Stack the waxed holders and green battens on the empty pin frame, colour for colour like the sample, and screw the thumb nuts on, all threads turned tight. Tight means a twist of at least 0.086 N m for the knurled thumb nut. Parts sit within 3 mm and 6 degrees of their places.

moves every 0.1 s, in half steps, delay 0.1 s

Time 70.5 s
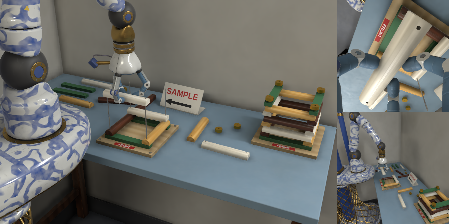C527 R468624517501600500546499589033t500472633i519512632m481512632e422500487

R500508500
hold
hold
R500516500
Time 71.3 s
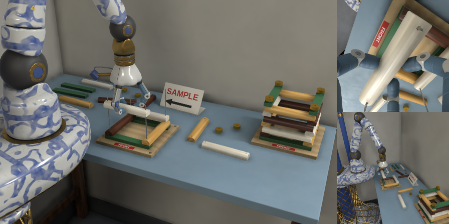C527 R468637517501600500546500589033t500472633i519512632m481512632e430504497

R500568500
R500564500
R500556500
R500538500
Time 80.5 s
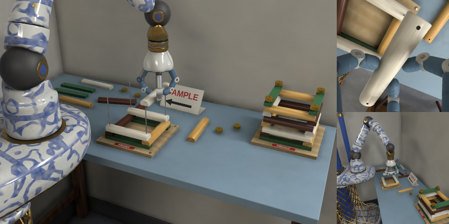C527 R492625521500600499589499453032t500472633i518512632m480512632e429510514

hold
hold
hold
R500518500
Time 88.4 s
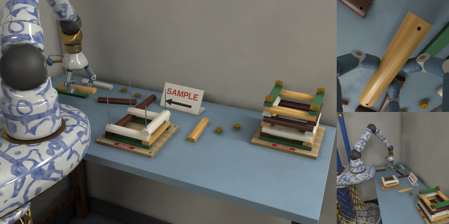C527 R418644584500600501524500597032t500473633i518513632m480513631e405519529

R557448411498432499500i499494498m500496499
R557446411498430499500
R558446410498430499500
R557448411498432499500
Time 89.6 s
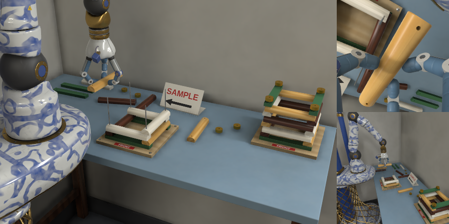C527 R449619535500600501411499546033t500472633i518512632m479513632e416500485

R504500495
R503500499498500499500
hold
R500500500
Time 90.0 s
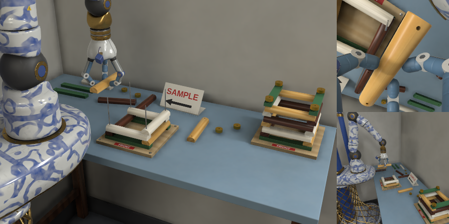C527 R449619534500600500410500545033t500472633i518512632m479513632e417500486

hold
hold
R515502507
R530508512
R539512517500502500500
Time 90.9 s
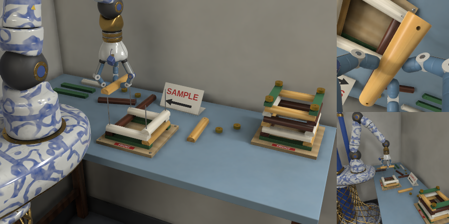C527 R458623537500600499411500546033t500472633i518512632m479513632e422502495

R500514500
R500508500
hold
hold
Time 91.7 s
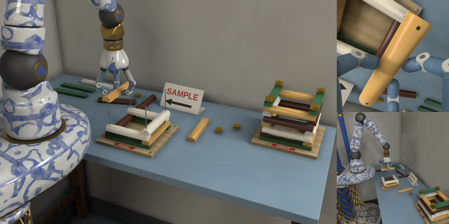C527 R458630537500600499411500546033t500472633i518512632m479513632e424503500

R501572498
R500566500
R500546500
R500528500t500505498i499496499m499497500
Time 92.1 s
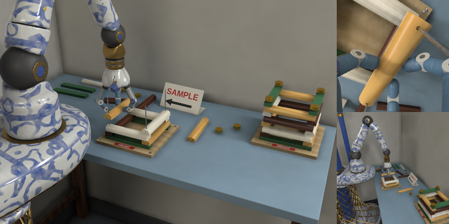C527 R458645537500600499411500546033t500472633i518512632m479512632e431510512

R498512499t500502499i500499500m500499500
R500504500t500499500i501500500m499500500
Rt500498500i501501500m499501500
Rt500498500i502501500m498501500
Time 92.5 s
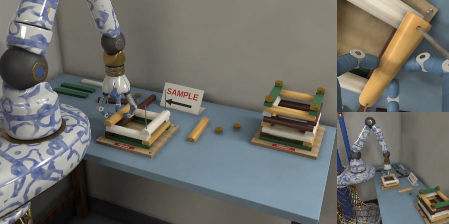C527 R458649537500600499411500546036t500470633i519513632m479513632e434512515

Rt500498500i503501500m497501500
Rt500495501i507503500m495503500
Rt500497500i507503500m495502500
Rt500499499
Rt500501499i503501500
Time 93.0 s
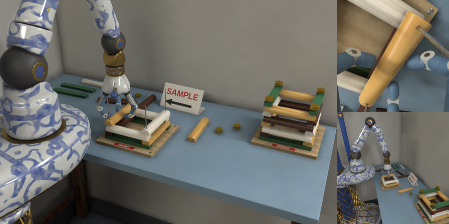C527 R458649537500600499411500546046t500466633i525515632m474516632e434512514

hold
Rt500501500i501500500
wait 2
R500480500i499499500m501499500
R500456500t500503500i496497499m504498499
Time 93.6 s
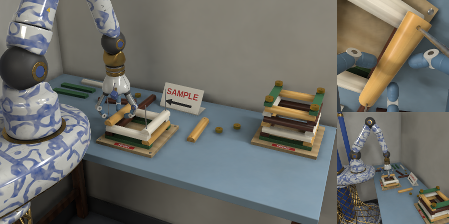C527 R458649537500600499411500546047t500468633i527516633m473516632e434512514

R499428497t500500501i499500500m500500501
R499406502t500502499i497498499m503499499
R504394512t500501500i500500501m500500501
R511398529t500501500i498499500m502499500
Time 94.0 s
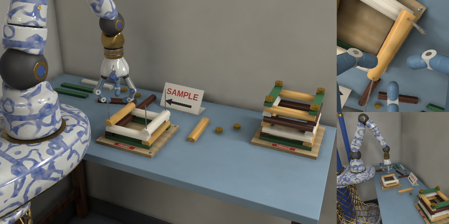C527 R458629538500600500411500546042t500470632i525514632m475515632e424503499

R523428565499498502500t500502499i496498498m504497498
R534464596t500501500i501501500m499500500
R538502608500498500500e523534583
R535530602500498500500
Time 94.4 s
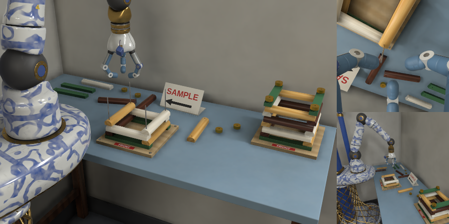C527 R464620555500600500411500545041t500471632i524514632m476514632e425506506

R530556592
R529578583503498499500
R528588579503498499500
R526588574503498499500
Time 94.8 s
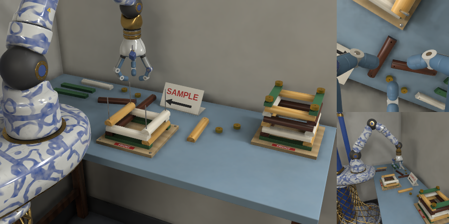C527 R471634573499600499410500544042t500471633i525515632m475515632e433519525

R520592559
R514592540
R506576521
R502554507
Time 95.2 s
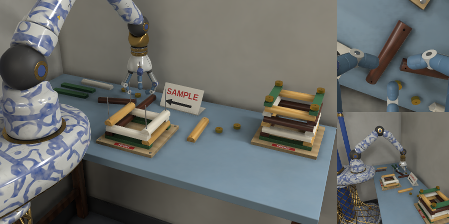C527 R474652583500600499410500543042t500471633i525515632m475515632e439533537

R500528500
hold
hold
hold
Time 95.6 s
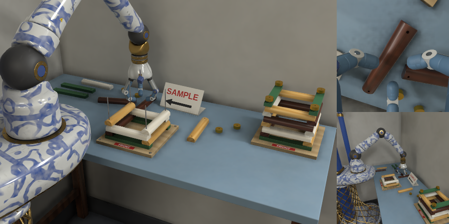C527 R474656583500600500410500543042t500471633i525515632m475515632e440534538

R505518510
R507536517
R506540515e505536523
R504532508
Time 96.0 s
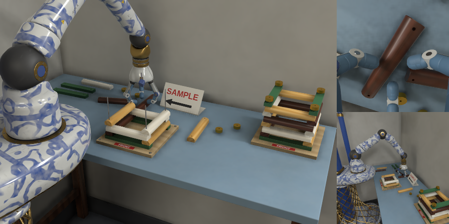C527 R475662585500600500410500543042t500471633i525515632m475515632e441540541

R502518501
hold
hold
hold
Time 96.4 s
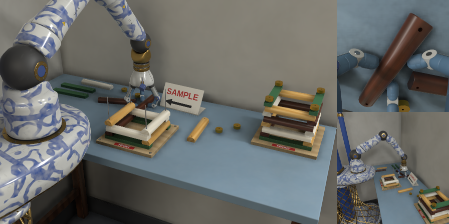C527 R475664585500600500410500543042t500471633i525515632m475515632e441541542

Rt500503500i498499500m502499500
Rt500505500i496497500m504498500
Rt500505500
Rt500499500i496497500m499500500
Ri496497500
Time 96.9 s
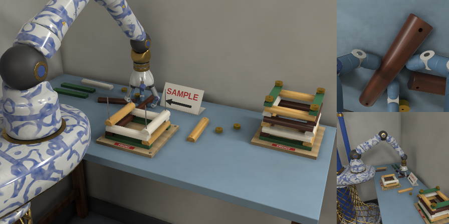C527 R475664585500600500410500543038t500473633i523514633m477514633e441541542

Ri495497500
Rt500503499i499499499m503498499
Rt500506497i498498497m506496497
R500498500i498497497m507496497
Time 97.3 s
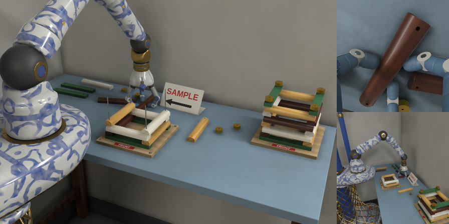C527 R475664585500600500410500543035t500472633i520513632m477514632e441541542

R500486500i497496497m505496498
R500470500t500505498i497496498m502496499
R501448498500502500500
R500426494500506500500i498496499
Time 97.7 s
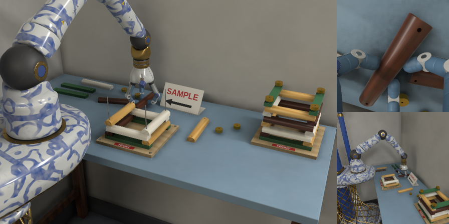C527 R476658585500600500410500544033t500473632i519513631m480513631e440537540

R501406484500524500500
R503398472497544501500
R506402458497564501500
R507410448499578502500i499495498m500496499e461444458
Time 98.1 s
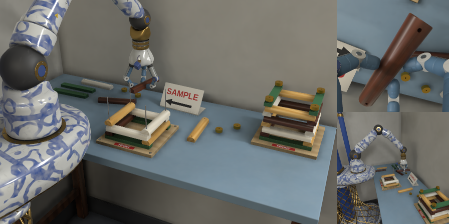C527 R476637580500600500427500569033t500473633i519513632m480513631e434524531

R509420442499584502500
R509426442497588501500
R509442442497590501500
R507458441497588501500
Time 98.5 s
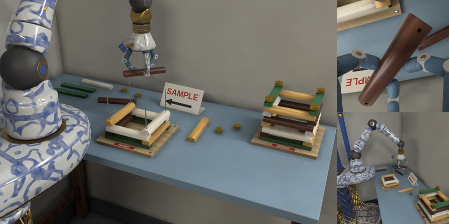C527 R478623569500600501474499597033t500473633i519513632m480513631e428516523

R508476446497584501500
R508490452498574499500
R506498464498556499500
R501498477497534501500
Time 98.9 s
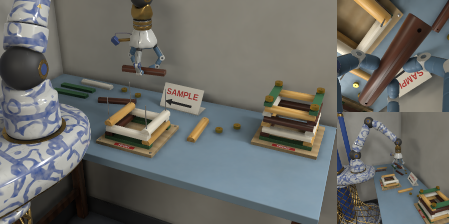C527 R479619558500600501532499595033t500473633i519513632m480513631e424511517

R502500488497518501500
R502500494500508500500e494502504
hold
hold
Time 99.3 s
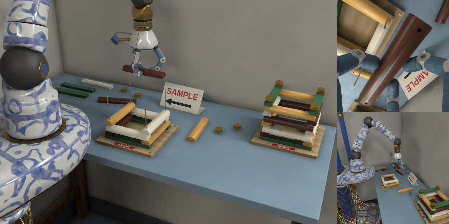C527 R479619555500600501544500590033t500473633i519513632m480513631e423511517

R501500498498500499500
hold
R500500500500500500500
hold
R501500498
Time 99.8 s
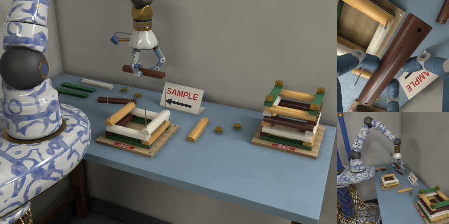C527 R479619555500600500544500590033t500473633i519513632m480513631e423511517

R505504485
R510510470
R513514460498500499500
R513516460i500495499m499496500
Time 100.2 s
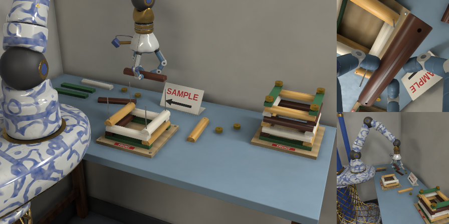C527 R481621550500600500544500590033t500473633i519513632m480513631e424510516

R508518475
R503518491
R501518498
R500514500
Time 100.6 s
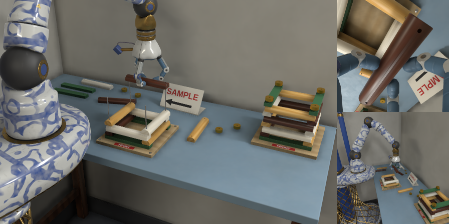C527 R482625546500600499544501590033t500473633i519512632m479512632e426511517

R500508500501502498500
hold
hold
hold
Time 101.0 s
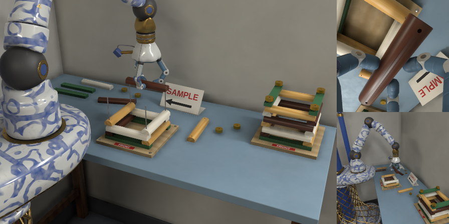C527 R482626546501600499545500590033t500473633i519512632m479512632e426511517

R500514500
R500532500
R500550500
R500560500
